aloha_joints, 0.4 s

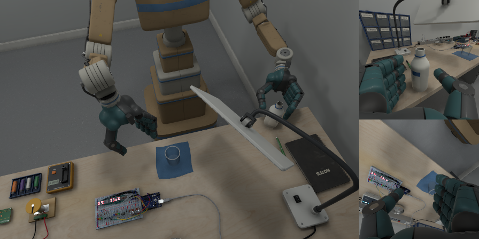R joints 46 25 81 34 -110 -111, 656 -276 171, 21 14 -97, -57 82 0, 84, tips 0 -56 180, 43 53 184, 14 53 184, -14 53 184, -43 53 184. L joints 0 30 88 111 -31 6, 603 309 75, 86 -50 -14, -50 -86 1, 79, tips 0 54 181, 43 -51 184, 14 -51 184, -14 -51 184, -43 -51 184. Torso joints 467. Camera 1085 -177 875, -55 9 -83, 23 97 -5
[-0.005, 0.524, 1.539, 1.939, -0.546, 0.107, 0.51, 0.000, 0.054, 0.181, 0.043, -0.051, 0.184, 0.014, -0.051, 0.184, -0.014, -0.051, 0.184, -0.043, -0.051, 0.184, 0.804, 0.443, 1.416, 0.594, -1.925, -1.936, 0.54, 0.000, -0.056, 0.180, 0.043, 0.053, 0.184, 0.014, 0.053, 0.184, -0.014, 0.053, 0.184, -0.043, 0.053, 0.184, 0.467]

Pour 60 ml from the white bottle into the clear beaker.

[0.023, 0.505, 1.517, 1.903, -0.548, 0.123, 0.51, 0.000, 0.055, 0.181, 0.043, -0.051, 0.184, 0.014, -0.051, 0.184, -0.014, -0.051, 0.184, -0.043, -0.051, 0.184, 0.793, 0.527, 1.439, 0.677, -1.946, -1.935, 0.54, 0.000, -0.058, 0.180, 0.043, 0.053, 0.184, 0.014, 0.054, 0.184, -0.014, 0.053, 0.184, -0.043, 0.053, 0.184, 0.467]
